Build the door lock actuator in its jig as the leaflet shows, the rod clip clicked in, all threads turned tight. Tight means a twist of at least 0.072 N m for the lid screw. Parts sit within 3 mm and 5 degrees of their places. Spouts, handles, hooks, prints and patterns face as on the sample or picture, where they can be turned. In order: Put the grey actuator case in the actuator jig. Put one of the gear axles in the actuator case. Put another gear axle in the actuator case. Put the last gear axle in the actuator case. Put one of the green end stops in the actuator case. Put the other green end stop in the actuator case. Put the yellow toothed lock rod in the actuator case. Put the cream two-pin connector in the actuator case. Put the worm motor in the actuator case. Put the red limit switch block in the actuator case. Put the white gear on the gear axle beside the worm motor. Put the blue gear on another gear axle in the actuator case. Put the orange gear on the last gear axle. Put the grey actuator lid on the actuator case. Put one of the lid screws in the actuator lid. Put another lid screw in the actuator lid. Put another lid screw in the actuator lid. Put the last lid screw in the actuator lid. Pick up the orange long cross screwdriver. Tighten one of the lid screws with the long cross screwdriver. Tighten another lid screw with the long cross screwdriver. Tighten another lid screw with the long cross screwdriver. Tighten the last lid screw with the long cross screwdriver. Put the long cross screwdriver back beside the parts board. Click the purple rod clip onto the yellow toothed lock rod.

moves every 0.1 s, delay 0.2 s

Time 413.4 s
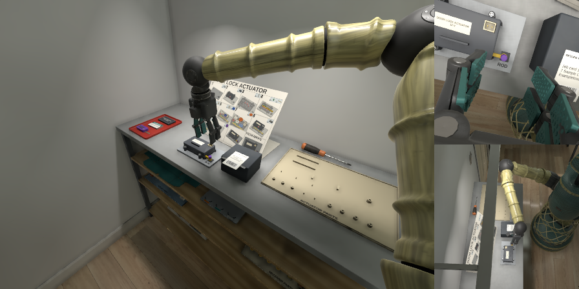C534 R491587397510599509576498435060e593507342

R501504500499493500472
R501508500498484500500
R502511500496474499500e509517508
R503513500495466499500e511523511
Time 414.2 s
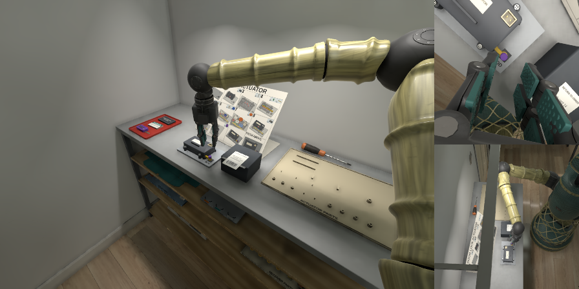C534 R492592396506600506598495481032e597516345

R503513500496460501500e510521507
R503513500496461501500e510521506
R503513500497464501500e509520506
R502514500498469501500e508518505
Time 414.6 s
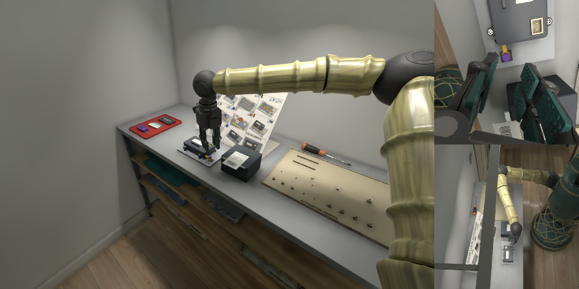C534 R494599397502600502588497546032e602525349

R502512500499481501500
R502510500499492501500
R501505500
R500502500500500500500
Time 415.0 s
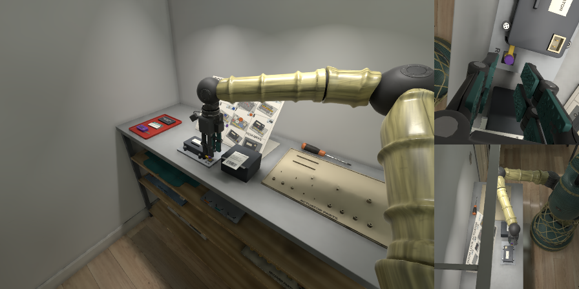C534 R495604397500600500565500576032e605532351

hold
hold
R500508499500500500494
R500515499
R500517499
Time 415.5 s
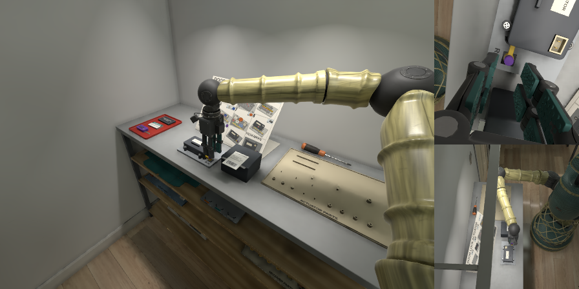C534 R495605397500600500565500576032e605533351

R499514499
R499508499
R500503500
R500500500
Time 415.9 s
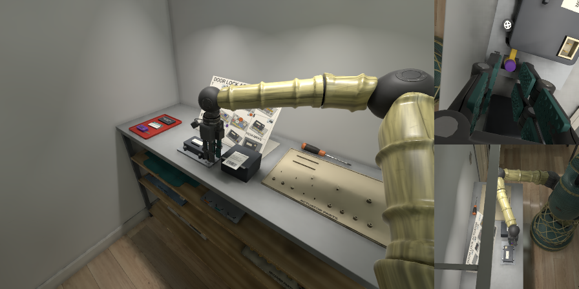C534 R495612396500600500565500576026e605535352

R500499500500500500483e501504501
hold
hold
hold
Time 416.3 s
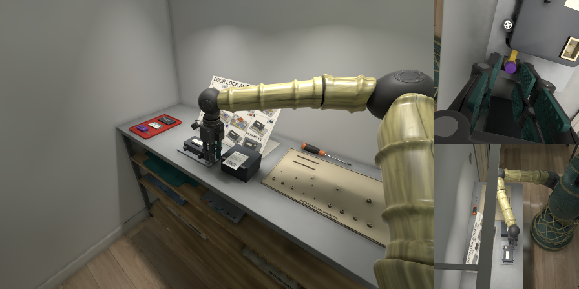C534 R495612397500600500565500576026e605536352

hold
hold
R500500499
R501500498
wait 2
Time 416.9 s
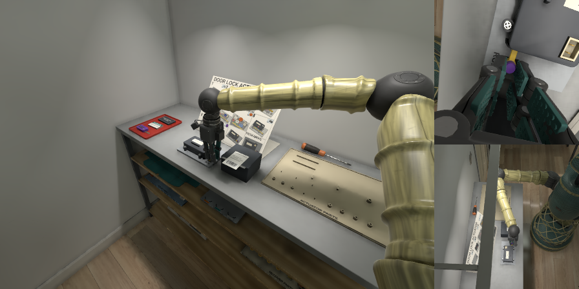C534 R495612396500600500565500576013e606536352

R500500500500500500517
hold
hold
hold
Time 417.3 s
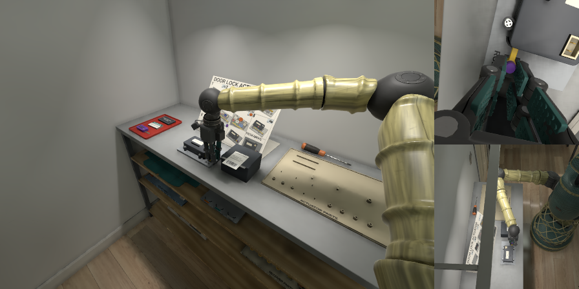C534 R495612396500600500565500576015e606536352

R500498499
R500494499
R500489500
R499484500
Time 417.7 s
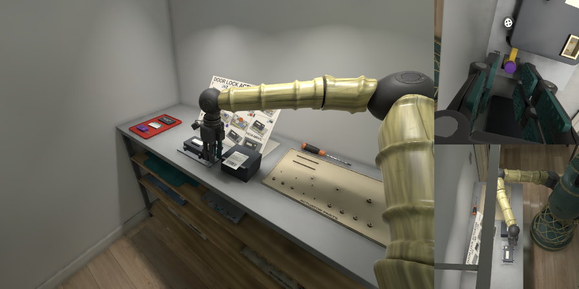C534 R495612396500600500565500576030e606536352

R496478498500500500530
R492471495e495490498
R488467494
R488468494
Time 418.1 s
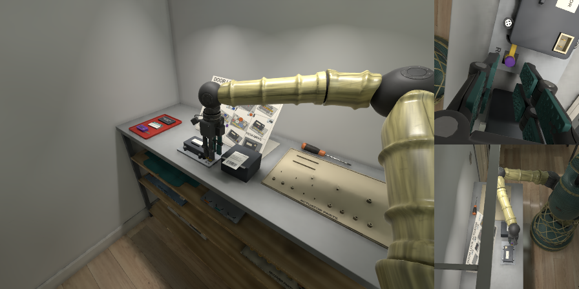C534 R495605396500600500565500576030e606532351

R489474495
R493482496
R497491498e498498500
R499497499
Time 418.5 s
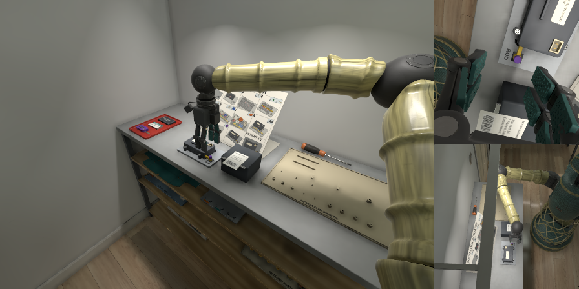C534 R490592394500600500565500576060e602526349

hold
hold
hold
hold
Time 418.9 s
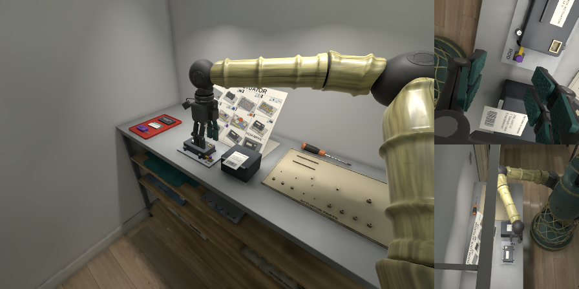C534 R490590393500600500565500576060e602526349

hold
hold
hold
hold
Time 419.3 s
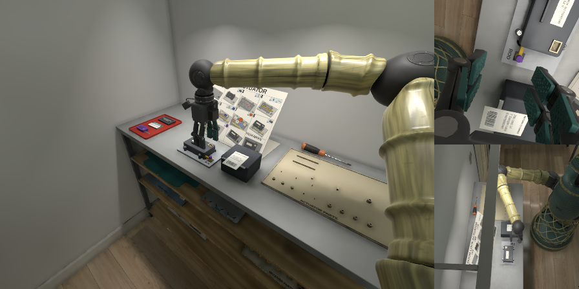C534 R490590393500600500565500576060e602526349

hold
hold
hold
hold
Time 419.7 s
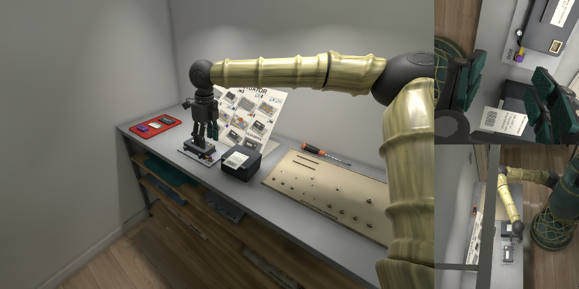C534 R490590393500600500565500576060e602526349

done
